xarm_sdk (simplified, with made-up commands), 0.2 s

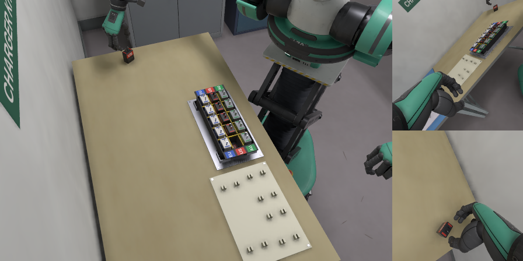R 343 -625 898, -21 -2 -98, 97 8 -21, 41, tips 15 19 124, 24 75 125, 7 75 126, -10 40 66, -21 39 59. L 401 372 1005, 3 -4 -100, -62 78 -5, 13, tips 15 -33 124, 24 -61 126, 6 -61 125, -10 -41 66, -22 -39 60. Base. Camera 1029 246 1751, -48 -35 -80, -60 80 0
right.set_servo_cartesian([343.3, -625.0, 897.5, -168.0, 0.0, 94.6])
right.set_gripper_position(360)
right.move_thumb(15.1, 19.1, 124.4)
right.move_index(24.0, 74.7, 125.2)
right.move_middle(6.7, 74.8, 125.7)
right.move_ring(-9.8, 39.9, 65.9)
right.move_little(-21.3, 39.2, 59.5)
left.set_servo_cartesian([401.5, 371.6, 1004.5, -177.3, 0.1, -141.5])
left.set_gripper_position(119)
left.move_thumb(14.7, -32.8, 124.2)
left.move_index(23.7, -61.2, 125.6)
left.move_middle(6.3, -61.2, 124.9)
left.move_ring(-10.2, -40.5, 66.0)
left.move_little(-21.7, -39.4, 59.7)
base.move(0.0, 0.0, 0.0)

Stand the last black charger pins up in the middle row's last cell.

right.set_servo_cartesian([343.4, -624.1, 896.4, -168.0, 0.1, 93.6])
right.move_thumb(15.2, 19.4, 124.4)
right.move_index(23.9, 74.2, 125.2)
right.move_middle(6.7, 74.3, 125.7)
right.move_ring(-9.8, 39.9, 66.0)
right.move_little(-20.8, 39.5, 58.6)
left.set_servo_cartesian([401.5, 371.6, 1004.4, -177.3, 0.1, -141.5])
left.set_gripper_position(121)
left.move_middle(6.3, -61.3, 124.9)
left.move_ring(-10.3, -40.6, 65.5)
left.move_little(-21.5, -39.4, 59.7)
base.move(0.1, 0.0, 0.0)
